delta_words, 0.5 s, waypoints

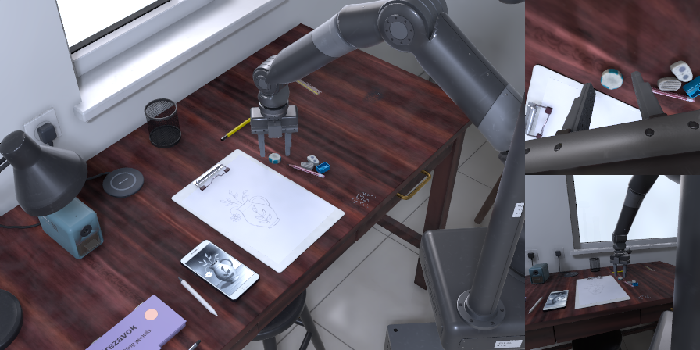R -13 1175 1305, 0 100 -1, 100 0 4, 50. Camera 1207, -3 69 72, 100 4 0

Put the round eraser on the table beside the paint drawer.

R left 2 down 15 near 2 tipaway 0 close 31
